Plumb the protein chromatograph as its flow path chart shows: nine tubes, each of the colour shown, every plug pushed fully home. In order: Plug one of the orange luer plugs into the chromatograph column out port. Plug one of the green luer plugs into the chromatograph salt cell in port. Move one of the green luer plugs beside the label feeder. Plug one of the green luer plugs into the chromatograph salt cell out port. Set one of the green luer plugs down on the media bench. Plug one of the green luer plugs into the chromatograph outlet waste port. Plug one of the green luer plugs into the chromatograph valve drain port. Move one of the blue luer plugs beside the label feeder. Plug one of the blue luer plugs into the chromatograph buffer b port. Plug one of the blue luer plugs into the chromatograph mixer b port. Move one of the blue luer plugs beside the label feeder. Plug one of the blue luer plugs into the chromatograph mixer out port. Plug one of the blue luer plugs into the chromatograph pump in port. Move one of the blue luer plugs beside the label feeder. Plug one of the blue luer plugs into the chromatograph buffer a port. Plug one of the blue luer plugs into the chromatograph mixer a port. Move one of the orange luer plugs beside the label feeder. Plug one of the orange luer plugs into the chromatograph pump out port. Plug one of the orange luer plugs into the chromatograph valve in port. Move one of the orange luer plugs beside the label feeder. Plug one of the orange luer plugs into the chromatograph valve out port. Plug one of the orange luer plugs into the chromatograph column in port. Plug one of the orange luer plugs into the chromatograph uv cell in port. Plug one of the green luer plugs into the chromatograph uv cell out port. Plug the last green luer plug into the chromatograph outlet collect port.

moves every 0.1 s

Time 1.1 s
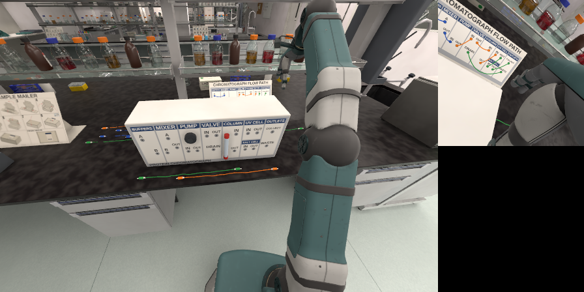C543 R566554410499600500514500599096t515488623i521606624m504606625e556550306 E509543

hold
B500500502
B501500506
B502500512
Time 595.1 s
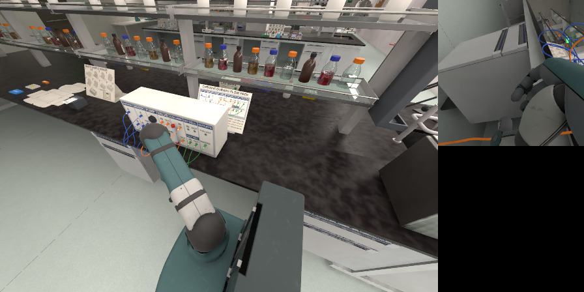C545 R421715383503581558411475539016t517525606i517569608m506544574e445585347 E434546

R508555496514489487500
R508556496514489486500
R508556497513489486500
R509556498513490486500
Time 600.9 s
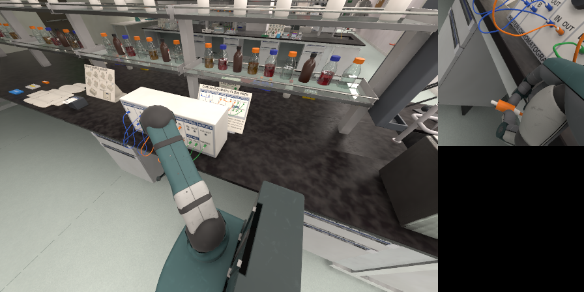C545 R419689391478596519459473587000t517535606i519556608m506545563e456564341 E434546

R499447502486516514500
R500448502485518515500
R502453501485519515500
R503457502485519515500
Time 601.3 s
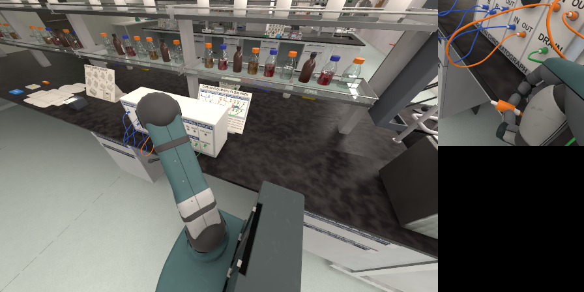C545 R418668391460592506488488599000t517535606i519556608m506545563e466548327 E434546

R504463503486520515500
R506466503486520515500
R507470502486520514500
R507472502487521514500
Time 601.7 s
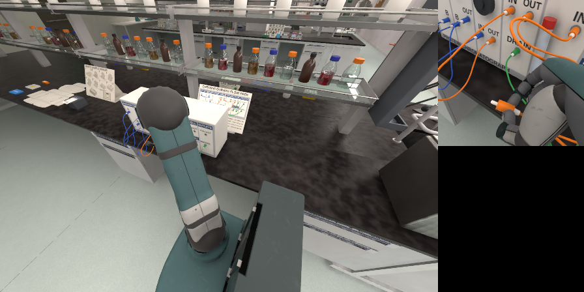C545 R420654392443582503519510598000t517535606i519556608m506545563e473540317 E434546

R508474502487521514500
R509476502487521514500
R508476502487522514500
R508477501487522514500
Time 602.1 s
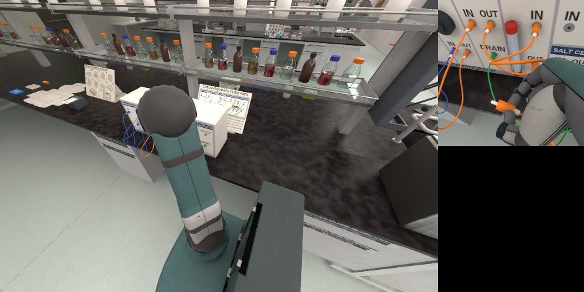C545 R423643393428569509544534583000t517535606i519556608m506545563e478536309 E434546

R509478502488522513500
R509479502488522513500
R510482503488523513500
R511485503488523512500
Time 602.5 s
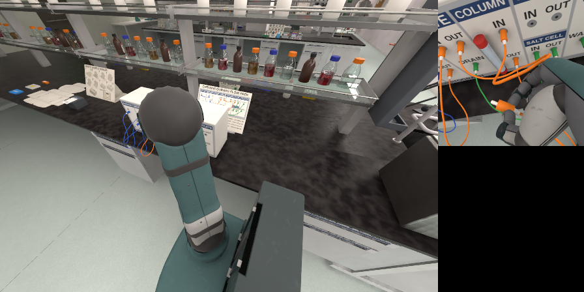C545 R427634394421557524559557557000t517535606i519556608m506545563e482534302 E434546

R512489504489523512500
R513492505489524512500
R515496506489524511500
R516500507490524510500
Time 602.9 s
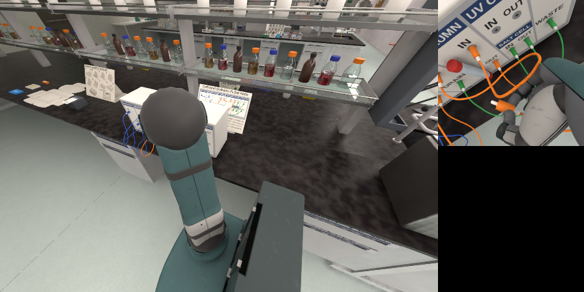C545 R432631397424549543562574525000t517535606i519556608m506545563e484533300 E434546

R518504508490525510500
R519508508490525510500
R519510509491525510500
R519511512492525509500
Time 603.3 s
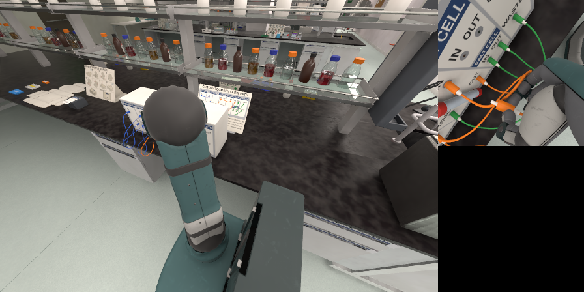C545 R439633401435546560555584496000t517535606i519556608m506545563e484534303 E434546

R519514517494521507500
R517518520496516504500
R513514520498509502500
R509507516499505500500
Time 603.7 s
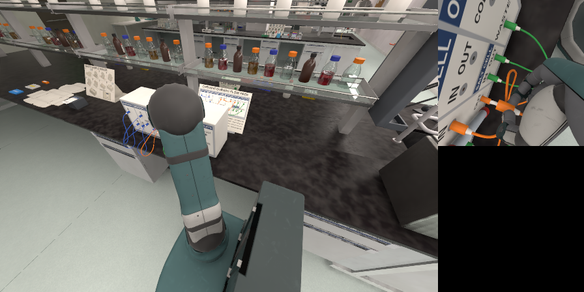C545 R447640410447546571545587477000t517535606i519556608m506545563e482536311 E434546

R505502510500502500500
hold
hold
hold
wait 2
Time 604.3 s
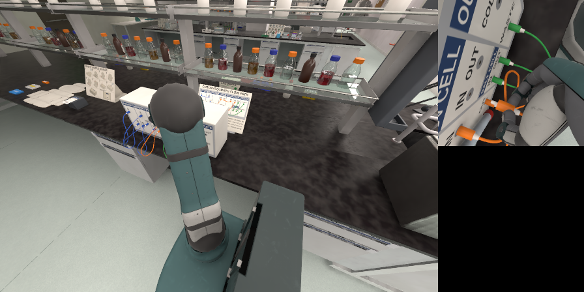C545 R448640411448546572544587477000t517535606i519556608m506545563e482537313 E434546

R502499505499500499500
R504499510498500498500
R505500512
R505500511499500499500
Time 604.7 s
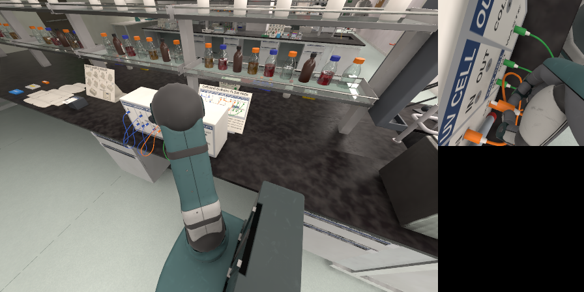C545 R449640415449548571546585475000t517535606i519556608m506545563e482538315 E434546

R504499509
R503500506500500499500
hold
R501500501
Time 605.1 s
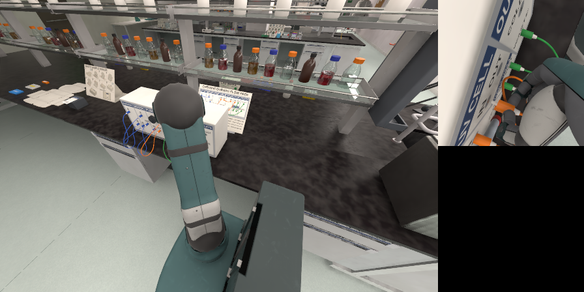C545 R450640417449549570547585475000t517535606i519556608m506545563e482539317 E434546

R500499501
hold
R500500500
hold
R500500502
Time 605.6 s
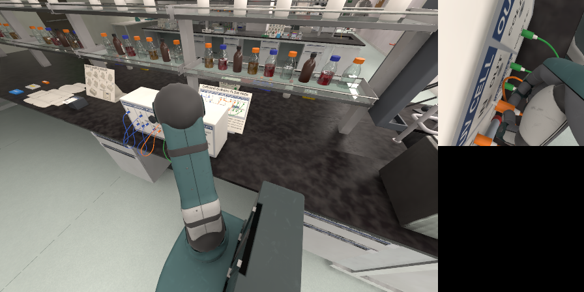C545 R450640418449549571547585475000t517535606i519556608m506545563e482539317 E434546

R501500503
R501500503
R501500503
hold
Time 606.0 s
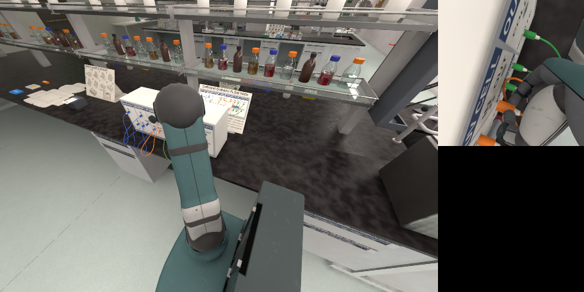C545 R450640419449549571547585475000t517535606i519556608m506545563e482539318 E434546

hold
hold
R501499502
R501499504
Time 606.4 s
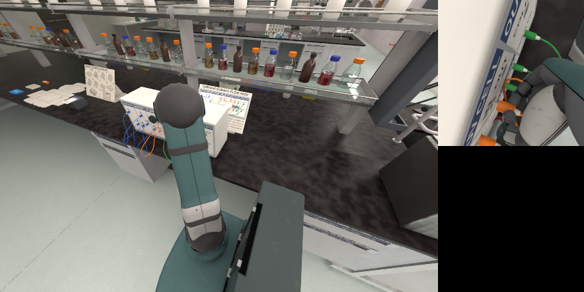C545 R451640419449549571547585475000t516535606i519556608m506545563e482539318 E434546

R501499505
R501499506
R502499507
R502499508
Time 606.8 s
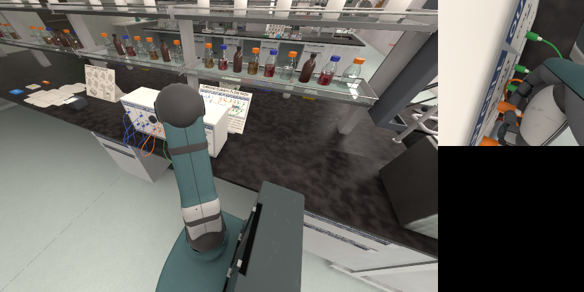C545 R451640420449549571547584475000t515536606i519557608m506545563e482539319 E434546

R502499509
R502499509500499499500
hold
R501499505500500500500
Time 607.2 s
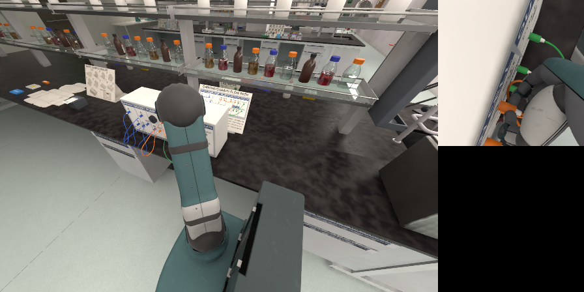C545 R452640421449550570548584474000t515535605i519556608m506545563e482540320 E434546

R501499506
hold
R501499505
R501499503
R500499501i504482489
Rt504512494i503488492m500500502
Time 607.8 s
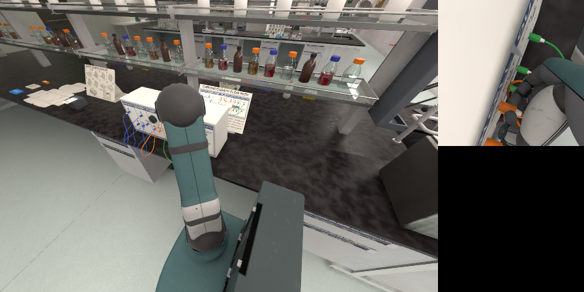C545 R452640421450550570548584474000t515535606i519556608m506545563e482540320 E434546

R500499501t503502499i500500497m500499507
Rt502494501i499508500m500500508
Rt502493502i499509500m500499505
Rt502492502i499509501m500500502
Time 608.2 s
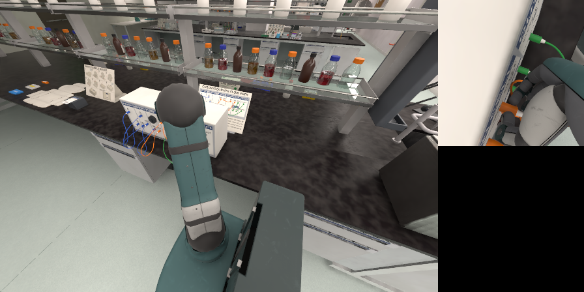C545 R452640421449550570548584475007t517531606i518563608m506544570e482540319 E434546

Rt501496500i500504500m500500502
Rt500499499i500501500m500500504
Ri500499500
hold
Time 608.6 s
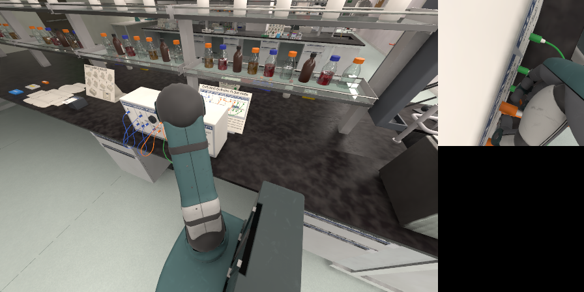C545 R452640421449550570548584475012t518528607i518567608m506544573e482540319 E434546

R500500499
R501499496
R502497492
R504493484
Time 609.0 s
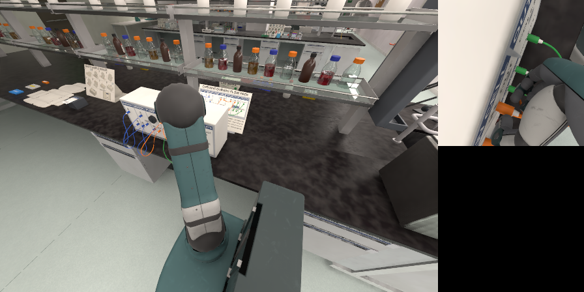C545 R452639419449550570548584475012t518528606i517566608m506544574e482539318 E434546

R504489476501498499500
R498488470503490497500
R490489468505481493500
R483490470506476491500
